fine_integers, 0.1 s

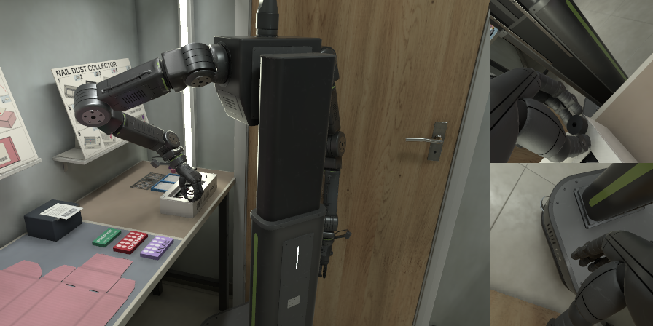R 0 -291 511, 29 -49 -82, -41 71 -57, 81, tips 13 -10 103, 18 89 104, 3 90 105, -11 90 102, -24 88 86. L 185 201 836, 0 0 -100, 81 59 0, 22, tips 12 -22 104, 20 -57 105, 5 -58 106, -9 -35 48, -18 -35 43. Base. Camera -882 588 1400, 81 -46 -36, -48 -88 2
-16,-29050,51109,-7337,27623,-8622,8060,1259,-1042,10327,1773,8901,10426,332,8964,10527,-1053,8993,10217,-2366,8786,8575,18540,20072,83565,-14278,-27933,-6,2236,1250,-2239,10412,2045,-5700,10530,486,-5769,10571,-855,-3539,4767,-1833,-3464,4297,0,0,0

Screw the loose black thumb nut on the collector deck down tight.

-23,-29063,51105,-7339,27629,-8617,8060,1252,-1034,10330,1776,8898,10428,330,8961,10529,-1056,8989,10218,-2368,8783,8577,18495,20108,83532,-6316,-30813,-2,2320,1250,-2164,10413,2045,-5719,10530,474,-5701,10569,-856,-3345,5220,-1777,-3352,4757,-6,-1,0
